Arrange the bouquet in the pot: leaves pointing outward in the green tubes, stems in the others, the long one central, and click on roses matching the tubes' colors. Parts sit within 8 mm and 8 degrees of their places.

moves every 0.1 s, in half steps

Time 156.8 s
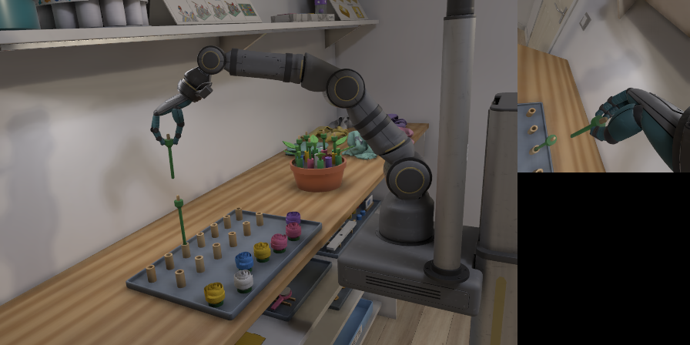C518 R440555500490599500401490495015t513524604i520552605m505552605e546534504

R566476618499510498500
R570484617500510500500
R574490616502510499500
R578496614502510499500
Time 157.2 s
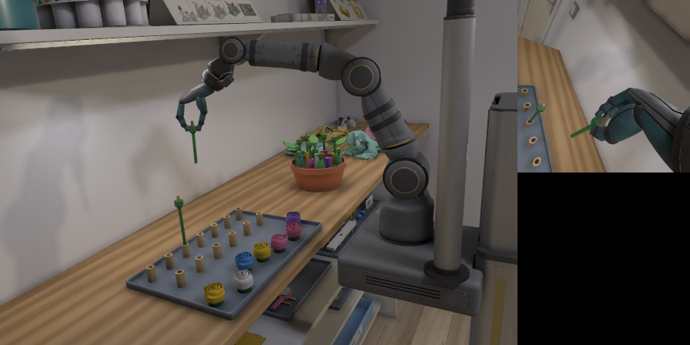C518 R454552523490599501401490502015t513524604i520552605m505552605e558528508

R579500613500512500500
R581504612499512498500
R584508609499510498500
R586512606500510497500
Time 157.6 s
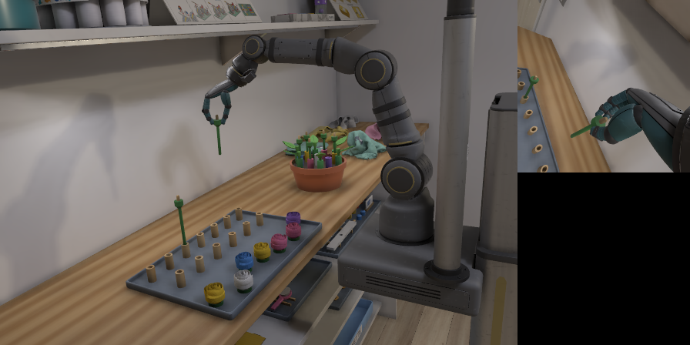C518 R468553542490600501401490508015t513524604i520552605m505552605e567525508

R588514604500510500500
R590514600500510500500
R593516598500510500500
R597516596502510499500
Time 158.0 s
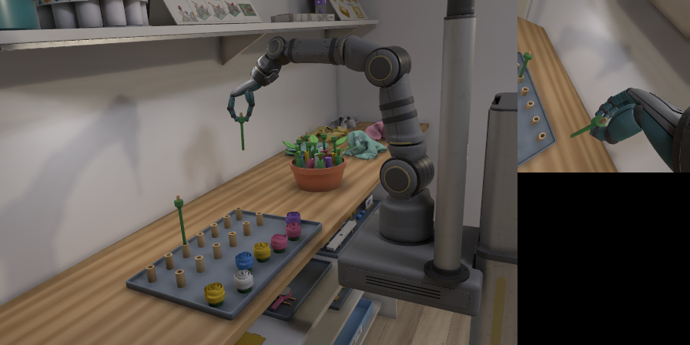C518 R482555557490599501401490514015t513524604i520552605m505552605e573524507

R598518595502512499500
R602516592500510497500
R602516590499510498500
R604516586499510498500
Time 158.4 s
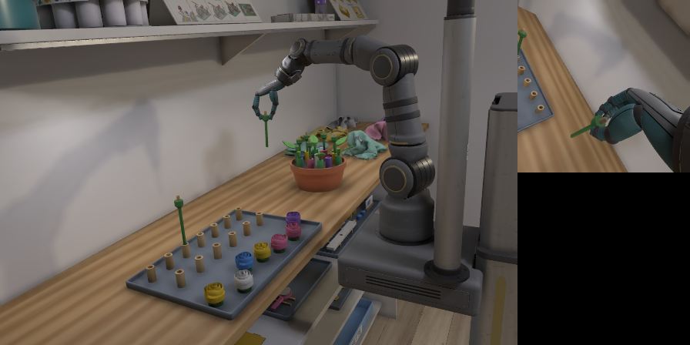C518 R502559574490600502403490520015t513524604i520552605m505552605e577523507

R607516583500510500500
R610516579500510500500
R611516578500510500500
R612516576502510499500
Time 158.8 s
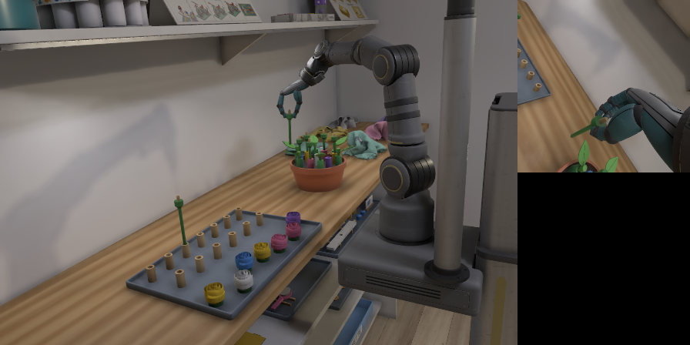C518 R519561586490599503404490525015t513524604i520552605m505552605e579523509

R612518573500510497500
R608520566500510497500
R601524561499510498500
R589528550500510500500
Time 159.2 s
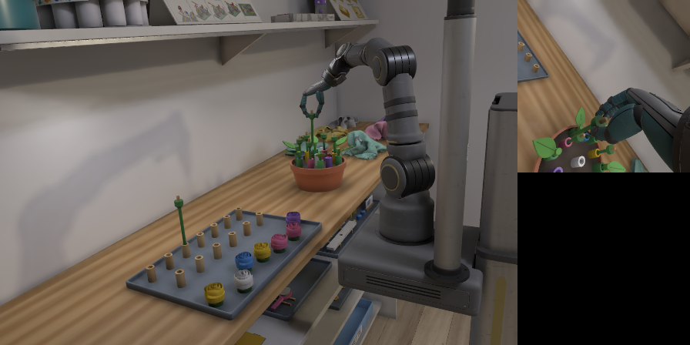C518 R540565599491600503406490532015t513524604i520552605m505552605e579524514

R576534542500508500500
R558536530
R541538523
R525534514500502500500
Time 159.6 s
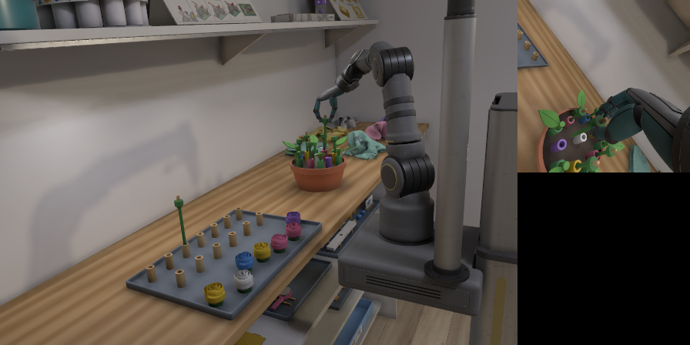C518 R550571604491600504407490534015t513524604i520552605m505552605e580525518

R513528508
R504522502
R500516500
R497512500
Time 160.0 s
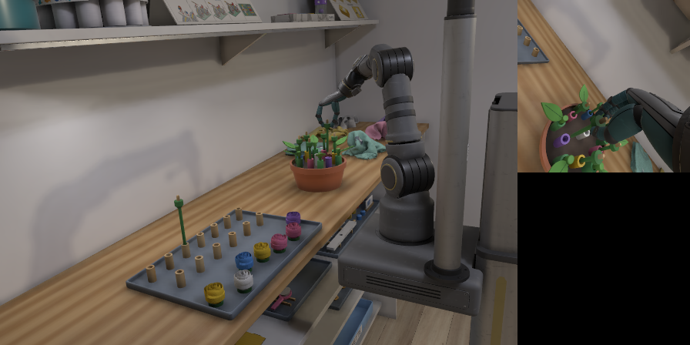C518 R551575605491600504407490535015t513524604i520552605m505552605e580526519

R498510501
R498510501
R498508501
hold
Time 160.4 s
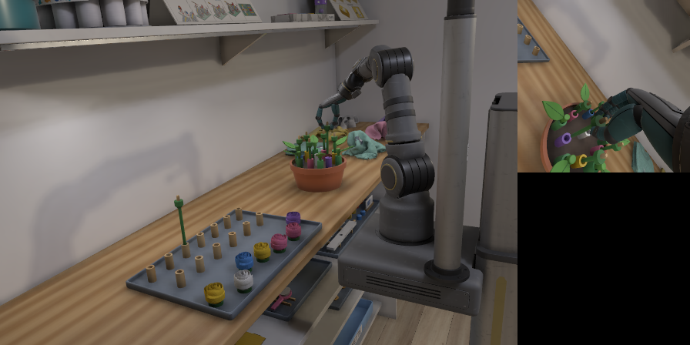C518 R551577605491600504407490535015t513524604i520552605m505552605e580526519

R498504501
hold
hold
hold
R499502498498500497500
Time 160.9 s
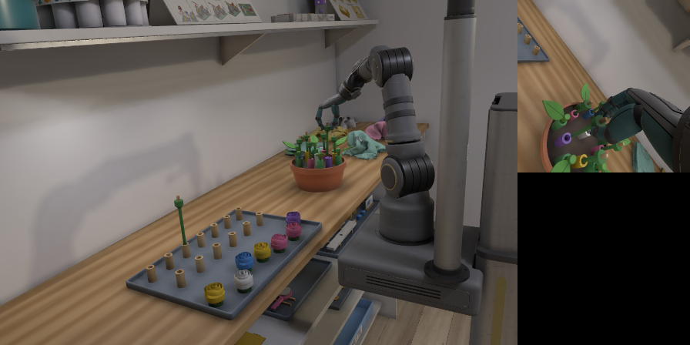C518 R551577605491600504407490535015t513524604i520552605m505552605e580526519

R499506498495502493500
R499510498494502495500
R500514500
R500516500
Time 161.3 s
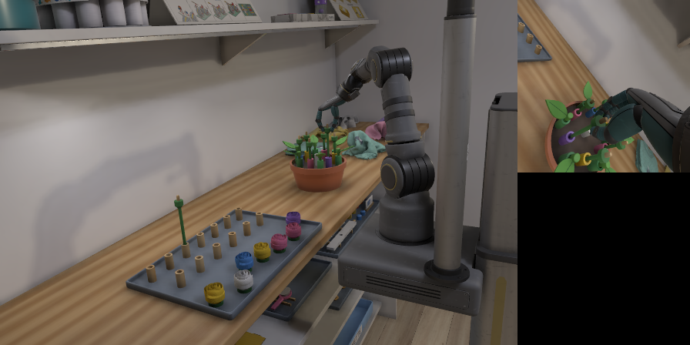C518 R551579604494600501407494536015t513524604i520552605m505552605e579526519

R500516500t500512496m500496498
R500514500
R500512500
R498508501
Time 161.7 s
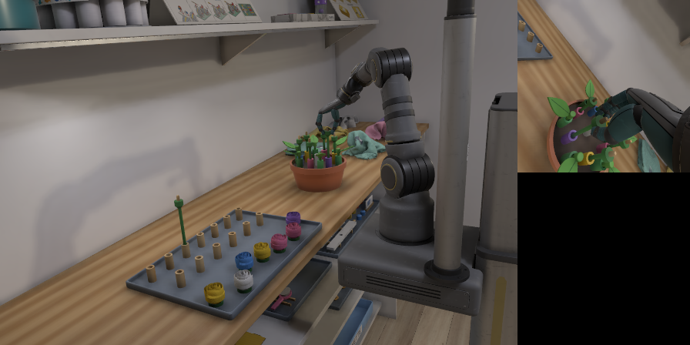C518 R551582604493600501407494536015t512525604i520552605m505553605e579526520

hold
hold
hold
R500508500
R500518500
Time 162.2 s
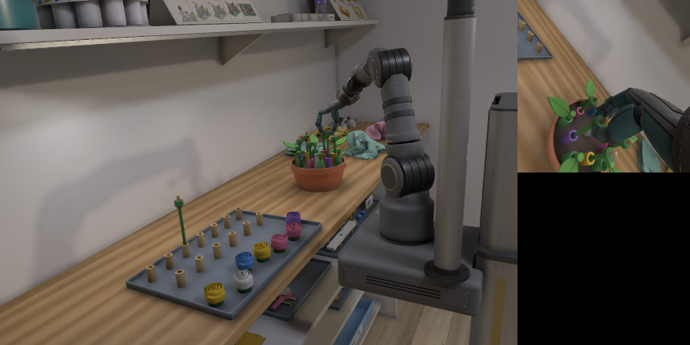C518 R551582604494600501407494536015t511525604i520552605m505553605e579526520

R500528500
R498534501
R498532501
R498526501t502509498i499496499m500496499
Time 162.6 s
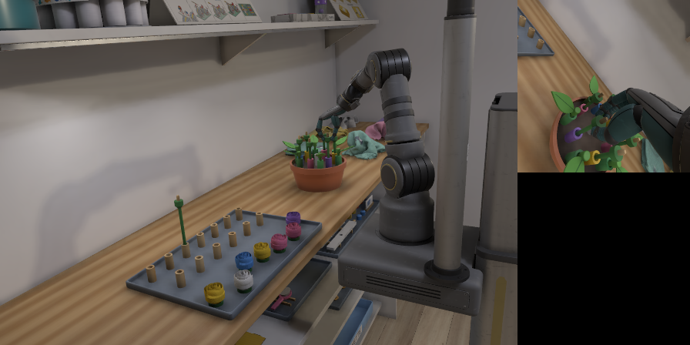C518 R551587604494600501407494536015t511525604i520552605m505553605e579526521

R500518500t501503500i500498500m500499500
R500510500t500499500i500501500m500501500
R500506500i500501500m500501500
R498500501t500499500i500502500m500502500
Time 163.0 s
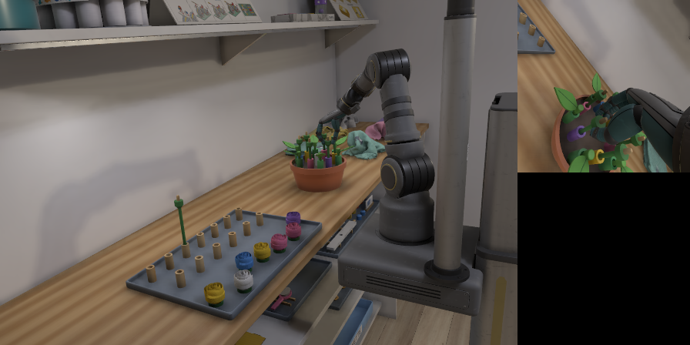C518 R551590604494600501407494536018t512523604i520554606m505554605e579527521

R498482501t500498500i500502500m500503500
R497464500t500494500i500506500m500506500
R490452497i500506500
R479452491t501497500
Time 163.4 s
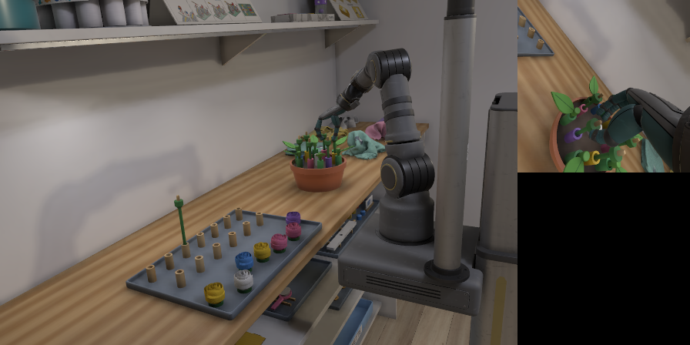C518 R551585604494600501407494536028t512518604i520559606m506559605e579526520

R448460478
R420470463500498497500m500501500
R393482448
R381490439
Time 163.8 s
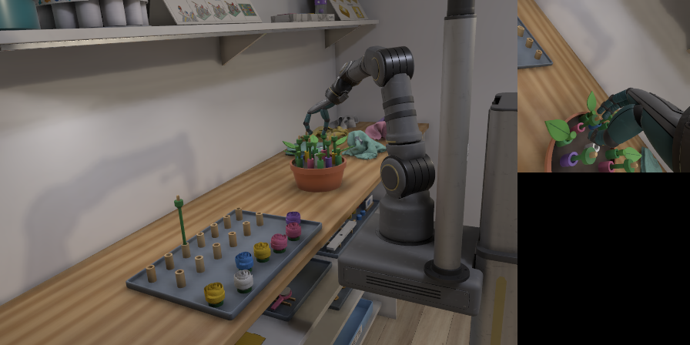C518 R539579599495600501407495535031t512518604i520561606m506561605e579525515

R378496431
R380498430499500498500
R382498426
R383500424
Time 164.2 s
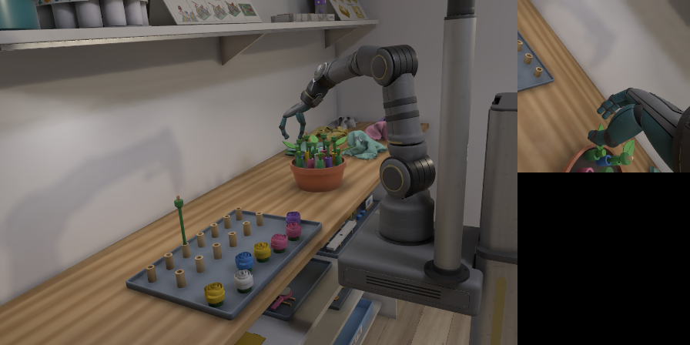C518 R518579587496600501407496535031t512518604i520561606m506561605e578524510

R386500418500498500500
R390500416
R392500412500498497500
R394500411
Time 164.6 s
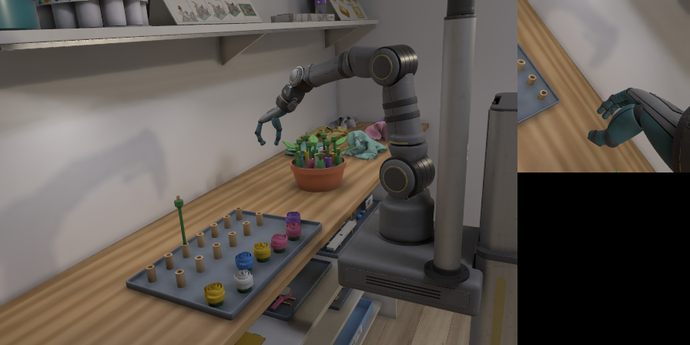C518 R499579573497600501406497535031t512518604i520561606m506561605e576523507

R397500406
R401500404
R403500400499500498500
R406500397
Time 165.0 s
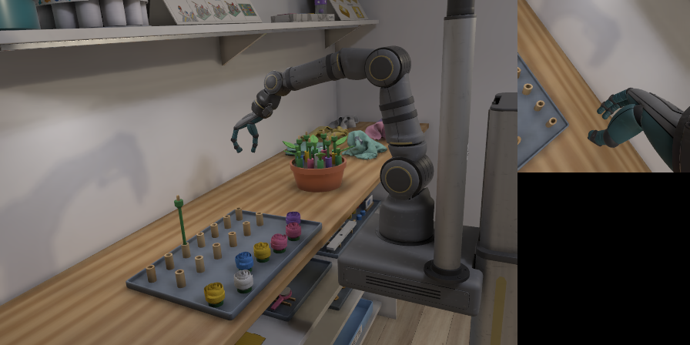C518 R481579556498600501406498534031t512518604i520561606m506561605e573524506

R409500395
R414500392
R417498389500500500500
R421498387499498498500
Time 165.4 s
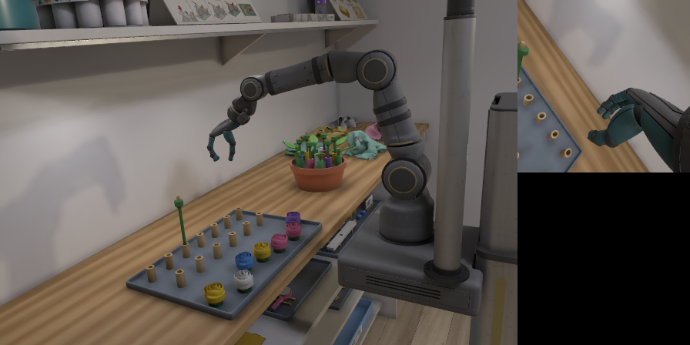C518 R466579537499600501406499534031t512518604i520561606m506561605e566525506

R424500385
R428500384
R432500386500500500500e444522490
R439500392500500500500
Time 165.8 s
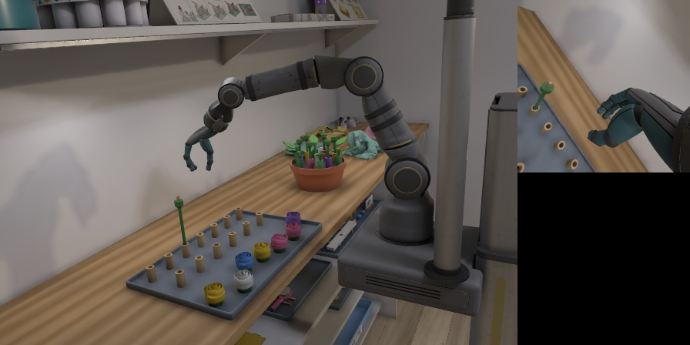C518 R453579517500600501406500534031t512518604i520561606m506561605e557528505

R448502402
R458502412
R467504428
R475506444
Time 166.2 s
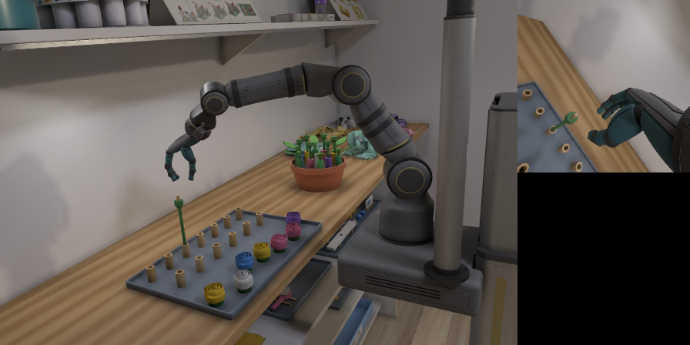C518 R445580501500600501406500534031t512518604i520561606m506561605e548532502

R482510461
R488512476499500498500
R495514489
R499514498
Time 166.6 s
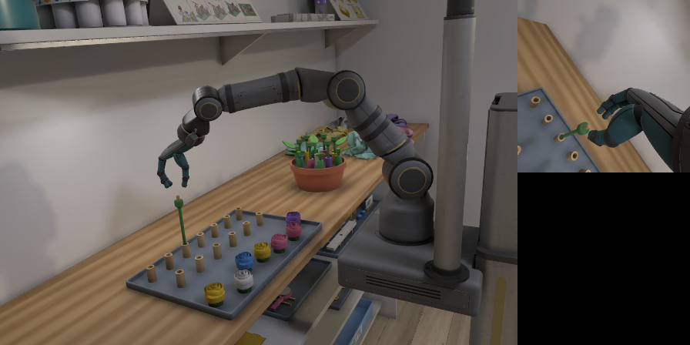C518 R442582496501600500406501534031t512518604i520561606m506561605e545535500

R501512502
R501510502
R501508502
R501506502
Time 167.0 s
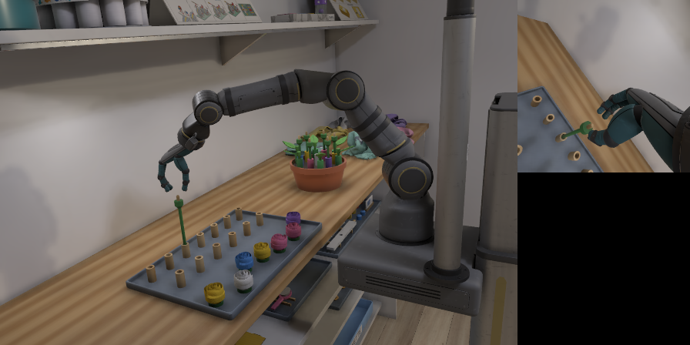C518 R442584495501600500406501534031t512518604i520561606m506561605e545535500

R501504502
hold
R500502503
hold
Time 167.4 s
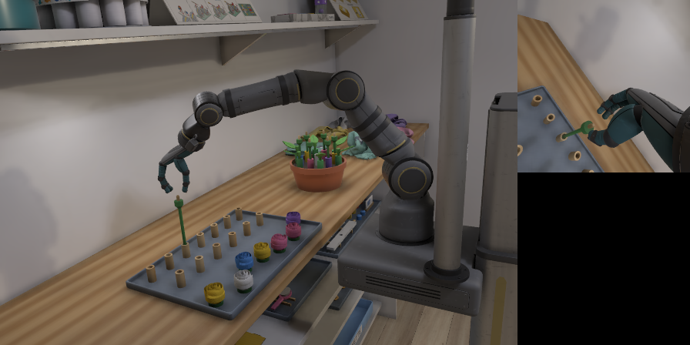C518 R442585495501600500406501534031t512518604i520561606m506561605e545535500

hold
hold
hold
R502510503501500502500
R502522503
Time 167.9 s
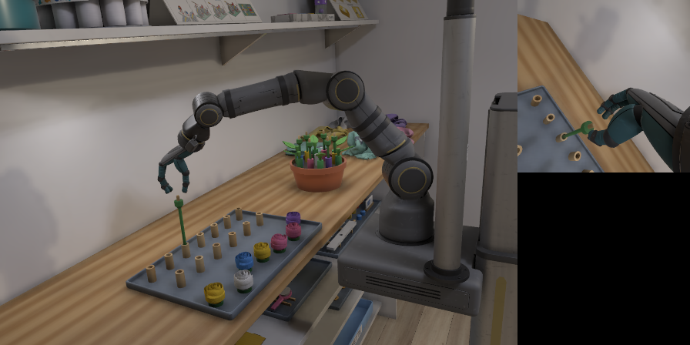C518 R442585496501600500406501534031t512518604i520561606m506561605e545535500

R502532503500500503500
R500534503
R500530503
R501524502t500503500i500496500m500497500
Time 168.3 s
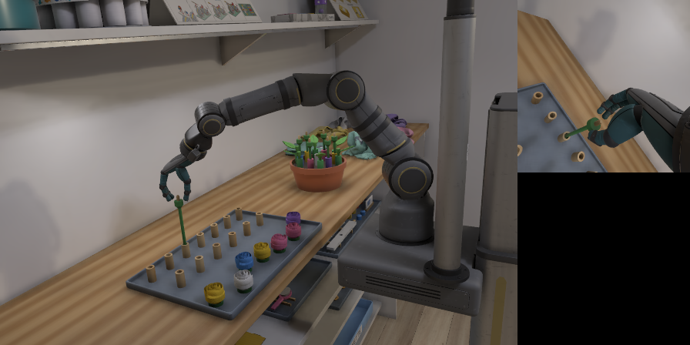C518 R442591496500600500406500534031t512518604i520561606m506561605e545535500

R501516502t500505500i500494500m500494500
R501510502t500505500i500494500
Rt500504500i500494500m500494500
Rt500504500i500494500m500494500
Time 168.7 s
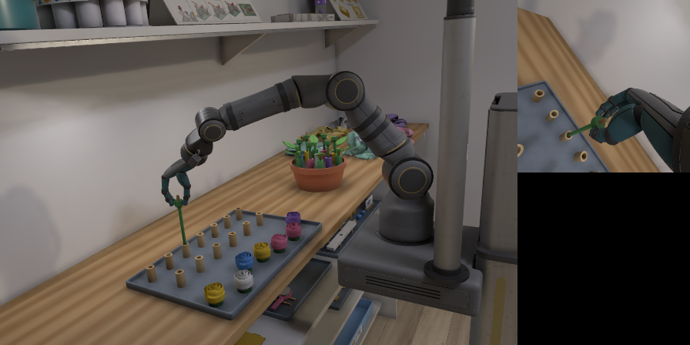C518 R442593496500600500406500534019t513523604i520554606m506555606e545535500

Rt500504500i500494500m500494500
Rt500502499i500498499m500499499
Rt501507498i499497498m500498498
R501496502t501512497i499496498m499496498
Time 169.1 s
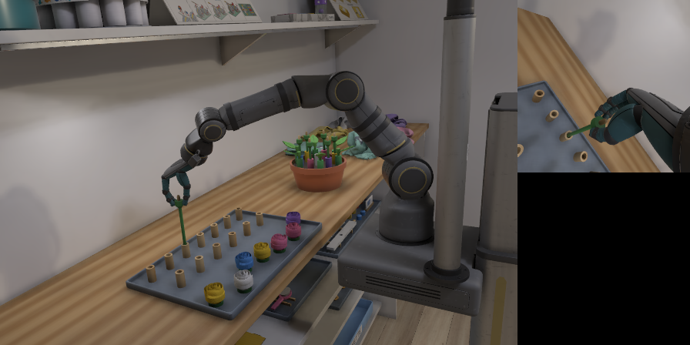C518 R442593496500600500406500534017t513523604i520552605m506553605e545535500

R501480502t501513496i499494498m499495497
R501458502m500494498
R500440503t501512497i499493498m500494498
R502430506
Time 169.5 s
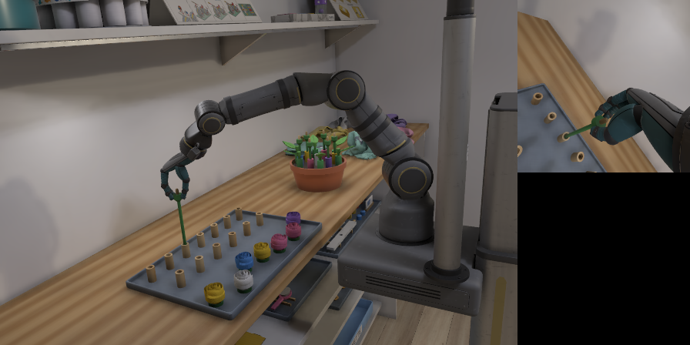C518 R442588496500600500406499534015t513524604i520552605m505553605e545534500

R507434520
R513440540500504500500
R526450572500508500500
R536454600500512500500
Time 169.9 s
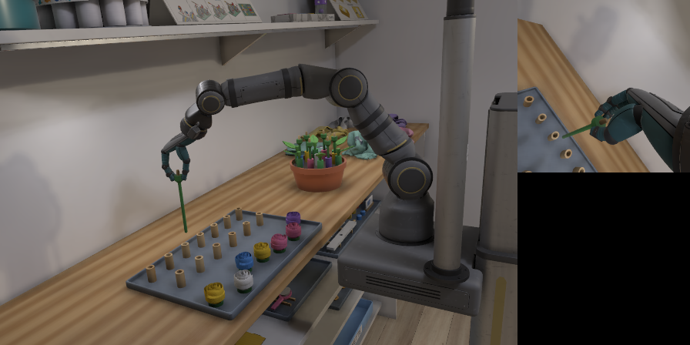C518 R444577501500600500406499535015t513524604i520551605m505552605e548533501

R544462618500516500500
R549468625500518500500
R554472626500518500500
R557472623499518498500
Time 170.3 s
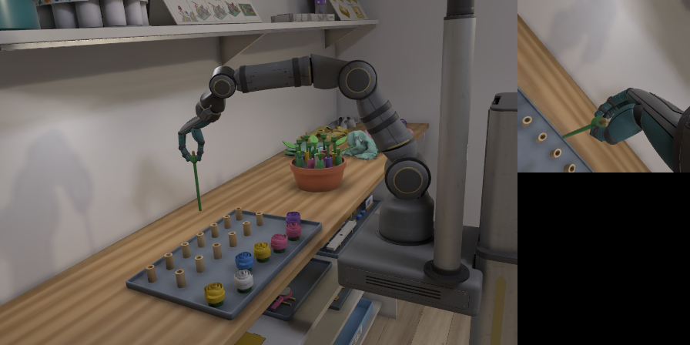C518 R452571522499600500410499544015t513524604i520551605m505552605e555529505

R561472621500516497500
R562472620502516499500
R567472619502516499500
R570472617500518500500
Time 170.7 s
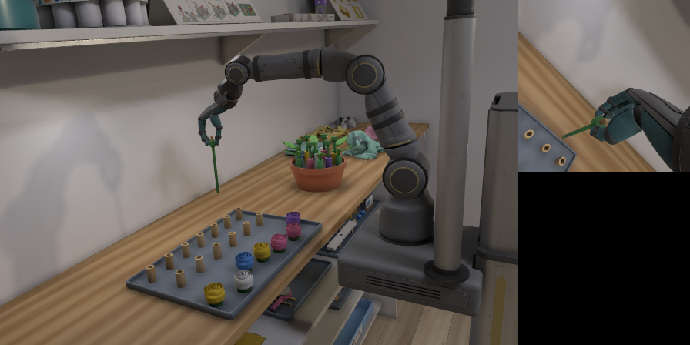C518 R463567542500600501415500553015t513524604i520551605m505552605e561527508

R574470616500518500500
R577472612500518500500
R580472610500518500500
R582472606500516500500
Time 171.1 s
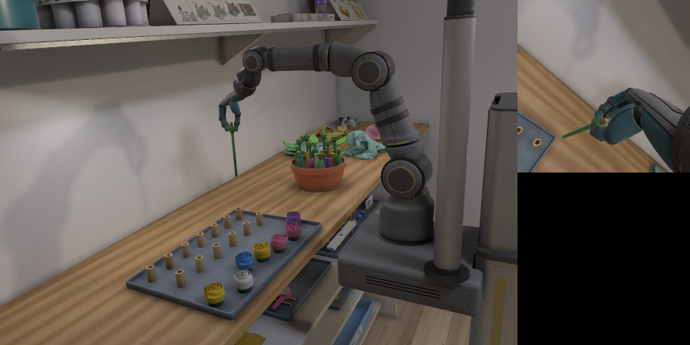C518 R476562561500600500421500561015t513524604i520551605m505552605e566526509

R586472606500516500500
R588472604499518498500
R591472602500518497500
R593472598502518499500
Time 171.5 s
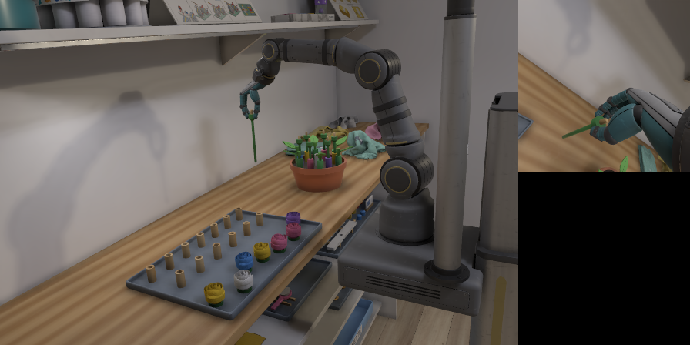C518 R491557579500600500428500569015t513524604i520551605m505552605e569525512

R597472593502516499500
R600472591500516500500
R602472590500518500500
R604476586500518500500
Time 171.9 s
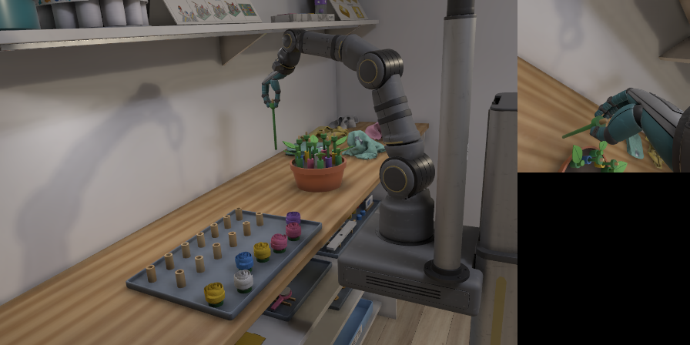C518 R506553593500600500434500575015t513524604i520551605m505552605e571526515

R607478583500518500500
R608484581500516500500
R606494575500516500500
R602506568502516499500
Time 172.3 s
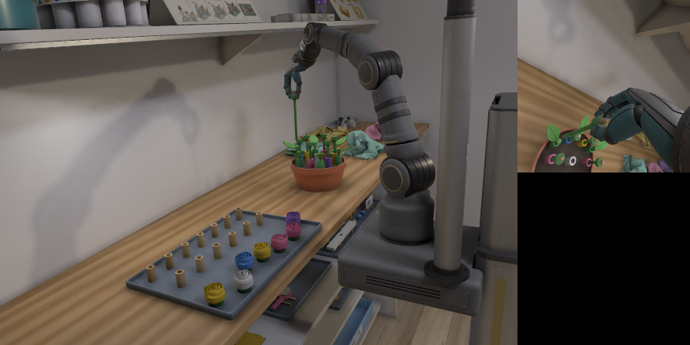C518 R527549609500600500443500582015t513524604i520551605m505552605e572527520

R589522557502514499500
R574534546500512500500
R552542532500510500500
R534544520
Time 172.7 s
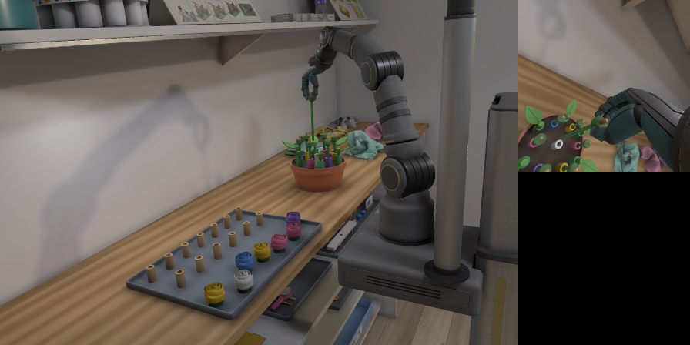C518 R541554617500600500450500586015t513524604i520551605m505552605e575527523

R517538510
R506532505
R501522502
R498518501
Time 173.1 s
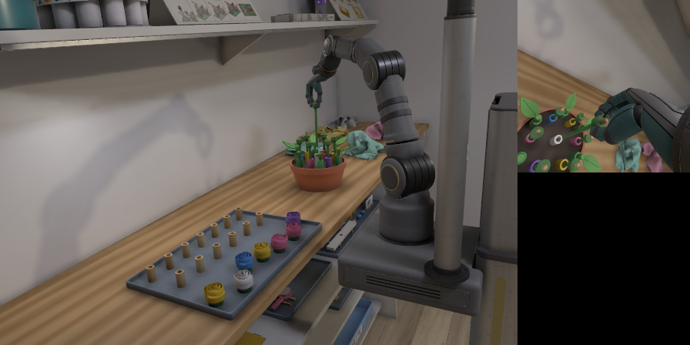C518 R544560619500600500451500587015t513524604i520551605m505552605e575527522

R497512500
R497512500
R500508500
R500508500
